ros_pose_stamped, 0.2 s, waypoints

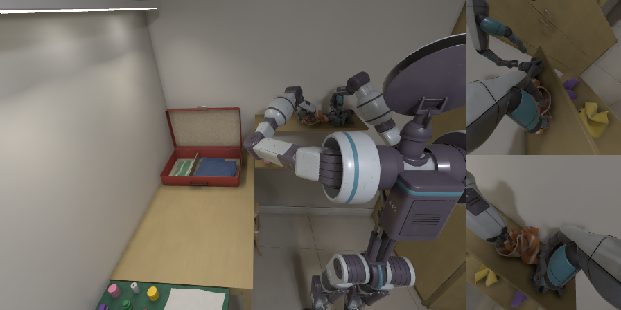R 787 -46 479, 10 1 -100, 99 12 10, 37, tips 22 29 153, 30 87 155, 5 87 155. L 814 133 397, 42 3 -91, -7 100 0, 13, tips 21 -35 153, 23 -82 155, 9 -54 93. Base. Camera -593 490 1056, 82 9 -56, 7 -100 -6
right_pose: {position: {x: 0.7871, y: -0.0455, z: 0.4789}, orientation: {x: 0.662, y: 0.748, z: 0.035, w: 0.034}}
right_gripper: {position: 0.0371}
right_thumb: {thumb_x: 0.0216, thumb_y: 0.0293, thumb_z: 0.1535}
right_index: {index_x: 0.0296, index_y: 0.0866, index_z: 0.1547}
right_middle: {middle_x: 0.0055, middle_y: 0.0870, middle_z: 0.1547}
left_pose: {position: {x: 0.8138, y: 0.1333, z: 0.3974}, orientation: {x: -0.035, y: 0.976, z: 0.009, w: 0.215}}
left_gripper: {position: 0.0126}
left_thumb: {thumb_x: 0.0214, thumb_y: -0.0351, thumb_z: 0.1528}
left_index: {index_x: 0.0231, index_y: -0.0819, index_z: 0.1548}
left_middle: {middle_x: 0.0088, middle_y: -0.0544, middle_z: 0.0927}
base: {forward: 0.0000, left: 0.0000, turn_left: 0.000}

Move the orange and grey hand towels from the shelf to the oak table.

right_pose: {position: {x: 0.7870, y: -0.0454, z: 0.4793}, orientation: {x: 0.662, y: 0.748, z: 0.035, w: 0.034}}
right_gripper: {position: 0.0370}
right_thumb: {thumb_x: 0.0217, thumb_y: 0.0289, thumb_z: 0.1536}
right_index: {index_x: 0.0296, index_y: 0.0866, index_z: 0.1542}
right_middle: {middle_x: 0.0055, middle_y: 0.0869, middle_z: 0.1547}
left_pose: {position: {x: 0.8210, y: 0.1335, z: 0.3868}, orientation: {x: -0.034, y: 0.976, z: 0.009, w: 0.215}}
left_gripper: {position: 0.0128}
left_thumb: {thumb_x: 0.0213, thumb_y: -0.0351, thumb_z: 0.1529}
left_index: {index_x: 0.0231, index_y: -0.0824, index_z: 0.1549}
left_middle: {middle_x: 0.0082, middle_y: -0.0544, middle_z: 0.0922}
base: {forward: 0.0000, left: 0.0001, turn_left: 0.000}
